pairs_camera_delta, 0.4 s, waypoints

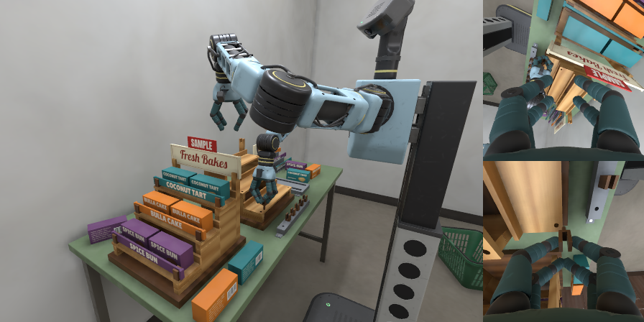R 78 150 928, -10 99 7, 83 12 -54, 12, tips 18 -12 130, 19 16 130, -19 6 128, -19 -5 128. L -36 -116 763, 5 85 53, -98 -5 17, 30, tips 19 23 131, 19 -23 131, -19 -23 131, -19 23 131. Base. Camera 532, 0 -95 -31

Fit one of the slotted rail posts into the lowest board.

R: position x=-11 y=+2 z=+7 rotation rx=+0.0 ry=+0.0 rz=+0.3 grip=-12 thumb thumb_x=+0 thumb_y=+18 thumb_z=-9 index index_x=+0 index_y=-29 index_z=-15 middle middle_x=+0 middle_y=-21 middle_z=-13 ring ring_x=+0 ring_y=+21 ring_z=-13 | L: position x=+0 y=+0 z=-1 grip=+1 thumb thumb_x=+0 thumb_y=+0 thumb_z=+0 index index_x=+0 index_y=-1 index_z=+0 middle middle_x=+0 middle_y=+0 middle_z=+0 ring ring_x=+0 ring_y=+1 ring_z=+0 | base forward=+0 left=+0 turn_left=+0.0
